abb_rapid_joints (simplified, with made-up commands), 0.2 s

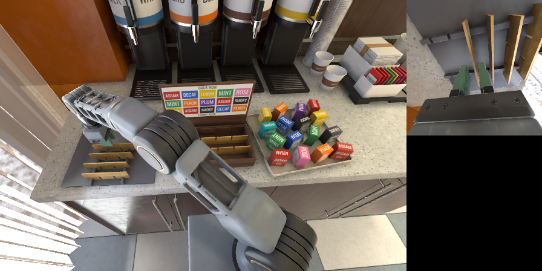R joints -51 56 53 0 72 -38, 445 473 78, 0 0 -100, -100 3 0, 20. Torso joints 496. Base. Head -4 53. Camera 14 161 645, 60 -4 -80, -7 -100 0
MoveAbsJ [-50.8,55.7,52.6,0.1,71.6,-37.7], v10, fine, tool0;
g_MoveTo 19.9;
Set_torso [496.0];
Set_base [0.0,0.0,0.0];
Set_head [-4.1,53.0];

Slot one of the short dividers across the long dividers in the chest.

MoveAbsJ [-50.8,56.1,53.4,0.1,70.3,-37.8], v20, fine, tool0;
